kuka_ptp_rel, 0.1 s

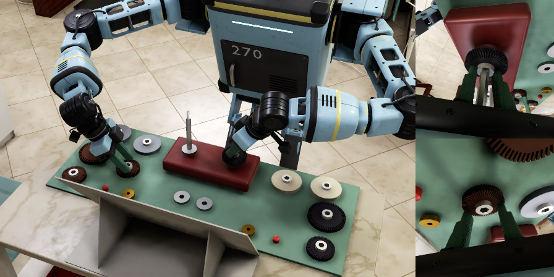R joints 100 53 -91 86 -66 74 -83, 497 -264 899, -18 46 -87, -94 -34 1, 40. L joints 103 33 -88 110 -80 64 -37, 407 18 961, -17 -48 -86, 94 -33 0, 24. Torso joints 450. Camera 1331 299 1819, -71 -28 -65, -36 93 0

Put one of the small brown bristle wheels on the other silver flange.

L: PTP_REL {A1 -0.31, A2 -0.02, A3 -0.17, A4 -0.10, A5 -0.29, A6 -0.21, A7 -0.14}
L: GRIP(0.0)
